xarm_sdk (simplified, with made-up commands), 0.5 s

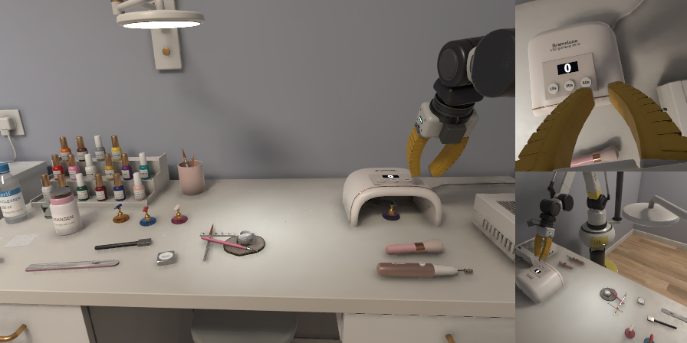R 529 -368 125, 35 -34 -87, -71 -71 -1, 21. Camera 210 339 379, 74 -59 -32, -64 -77 -5
arm.set_servo_cartesian([528.8, -368.1, 125.2, -179.4, -29.6, -45.3])
arm.set_gripper_position(160)

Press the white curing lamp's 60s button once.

arm.set_servo_cartesian([548.7, -395.2, 117.1, -179.6, -29.8, -45.3])
arm.set_gripper_position(155)
